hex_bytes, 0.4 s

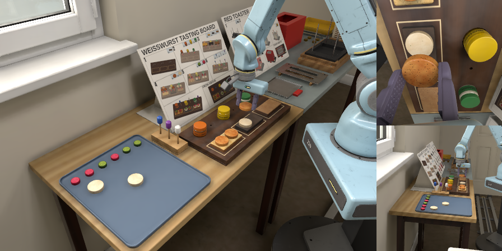R 176 538 905, -4 100 -6, -85 0 53, 43. Camera 647, 0 57 82, 100 0 0

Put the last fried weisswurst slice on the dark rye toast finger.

620741A307FC8017E5678
